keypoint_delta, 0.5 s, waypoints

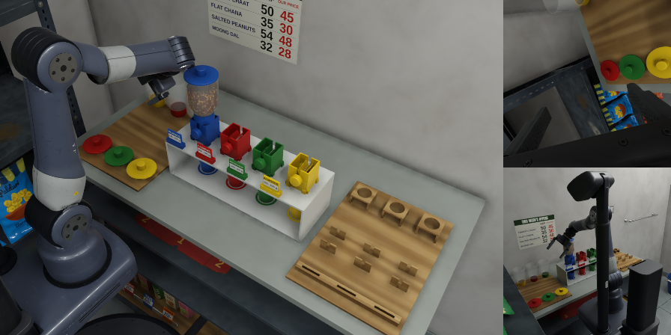R -300 742 1112, -57 68 46, 51 74 -45, 108. Base. Camera 1053, 0 69 72, 100 -1 0

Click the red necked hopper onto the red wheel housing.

R477493628496585419593509498 B500500500
